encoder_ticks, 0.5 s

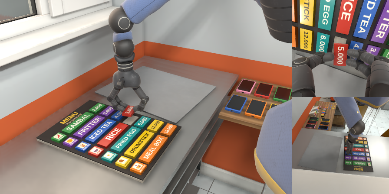R joints 59 111 -94 113 -58 1 127, 266 -778 51, -4 7 -100, 81 -58 -7, 32, tips 0 -28 159, 15 27 160, -15 27 160. Torso joints 787. Base. Camera 494 177 661, -26 -83 -49, -95 30 0
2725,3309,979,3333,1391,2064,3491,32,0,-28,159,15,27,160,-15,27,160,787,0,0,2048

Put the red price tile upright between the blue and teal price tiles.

2739,3306,967,3350,1387,2056,3614,17,0,-22,156,15,22,158,-15,23,158,788,0,0,2048
